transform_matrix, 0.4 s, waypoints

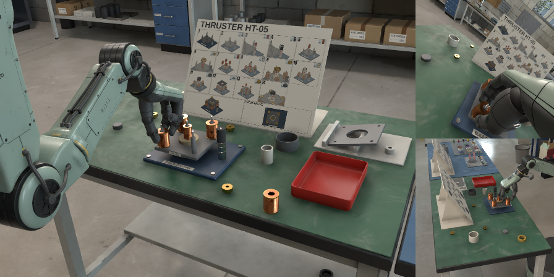R 486 183 78, 2 1 -100, 98 22 2, 29, tips 19 31 148, 31 79 150, 8 79 149, -13 50 68. Base. Camera -88 -589 565, 61 64 -47, 71 -71 -5
matrix: -0.220 0.975 0.017 0.486 0.975 0.220 0.014 0.183 0.010 0.019 -1.000 0.078; gripper: 0.029; thumb: 0.019 0.031 0.148; index: 0.031 0.079 0.150; middle: 0.008 0.079 0.149; ring: -0.013 0.050 0.068
base: 0.000 0.000 0.000

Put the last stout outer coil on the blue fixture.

matrix: -0.220 0.975 0.017 0.485 0.975 0.220 0.015 0.174 0.011 0.020 -1.000 0.115; gripper: 0.053; thumb: 0.019 0.020 0.148; index: 0.031 0.092 0.150; middle: 0.008 0.092 0.149; ring: -0.013 0.049 0.077
base: 0.000 0.000 0.001
